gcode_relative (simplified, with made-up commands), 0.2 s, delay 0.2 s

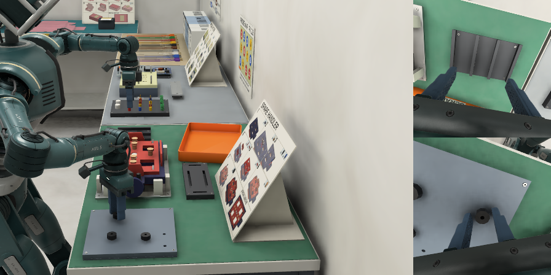R 329 -279 19, 0 0 -100, -51 86 0, 34. L 349 386 138, 1 0 -100, 2 100 0, 86. Base. Camera 427 -1732 763, 9 94 -34, 100 -9 2

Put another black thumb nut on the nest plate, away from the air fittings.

T1 G91 G1 X1.0 Y-0.1 Z-0.3 A0.0 B0.0 C0.0 S0.3
